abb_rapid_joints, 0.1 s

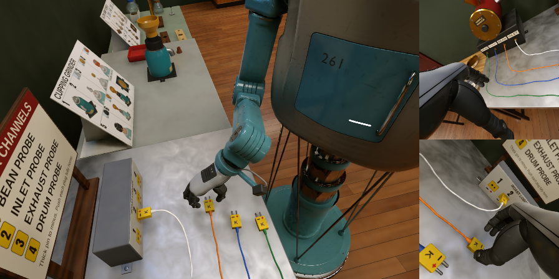R joints 12 7 -36 108 -27 -100 64, 408 -157 50, -5 -6 -100, 80 -59 0, 42, tips 15 19 125, 21 76 125, 4 76 126. L joints 35 41 -28 134 33 -104 47, 428 221 245, 0 0 -100, -100 0 0, 96, tips 15 12 123, 21 -106 124, 4 -106 125. Torso joints 377. Base. Camera 595 96 600, -46 -53 -72, -69 72 -9
T_ROB_R: MoveAbsJ [11.5,7.0,-35.7,107.8,-26.9,-99.9,63.7], vmax, fine, tool0;
T_ROB_R: g_MoveTo 41.9;
T_ROB_R: Set_thumb [15.3,18.9,124.6];
T_ROB_R: Set_index [21.1,75.6,125.5];
T_ROB_R: Set_middle [4.3,75.9,125.5];
T_ROB_L: MoveAbsJ [35.2,41.2,-28.1,134.5,32.8,-103.6,47.3], vmax, fine, tool0;
T_ROB_L: g_MoveTo 96.0;
T_ROB_L: Set_thumb [15.2,12.0,123.1];
T_ROB_L: Set_index [21.2,-105.7,124.2];
T_ROB_L: Set_middle [4.1,-106.2,125.3];
Set_torso [377.1];
Set_base [0.0,0.0,0.0];

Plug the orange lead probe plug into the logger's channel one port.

T_ROB_R: MoveAbsJ [10.2,7.2,-35.8,104.2,-27.1,-95.4,65.9], vmax, fine, tool0;
T_ROB_R: g_MoveTo 34.2;
T_ROB_R: Set_thumb [15.3,23.9,124.6];
T_ROB_R: Set_index [21.1,70.6,125.5];
T_ROB_R: Set_middle [4.3,70.9,125.5];
